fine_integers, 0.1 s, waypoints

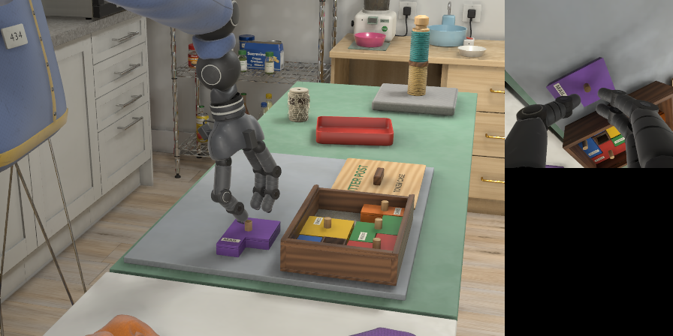R 651 -188 86, 20 7 -98, 57 80 17, 28, tips 0 -26 177, 15 25 178, -15 24 178. Camera 889 -1516 643, -16 93 -34, 98 17 0
65117,-18826,8635,9148,28198,1894,2772,0,-2577,17653,1517,2460,17822,-1517,2429,17814

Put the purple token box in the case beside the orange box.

65104,-18805,7913,9159,28201,1899,2254,0,-2177,17653,1517,1960,17822,-1517,2029,17814
